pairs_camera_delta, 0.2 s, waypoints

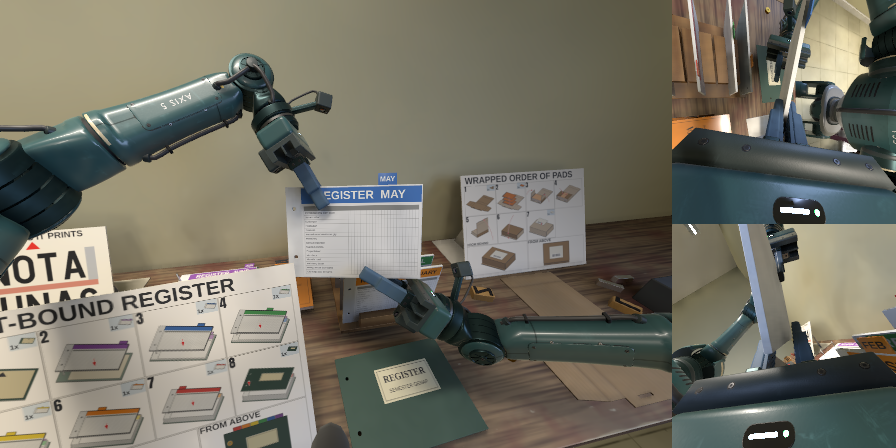R 53 79 368, -86 -51 1, 9 -13 99, 22. L -24 -38 360, 51 86 6, -10 13 -99, 5. Base. Camera 493, 0 -84 -54

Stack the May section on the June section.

R: position x=-2 y=-2 z=+1 rotation rx=+0.0 ry=+0.0 rz=+0.1 grip=-22 | L: position x=+0 y=+1 z=-1 rotation rx=-0.1 ry=+0.1 rz=-0.1 grip=-5 | base forward=+0 left=+0 turn_left=+0.0
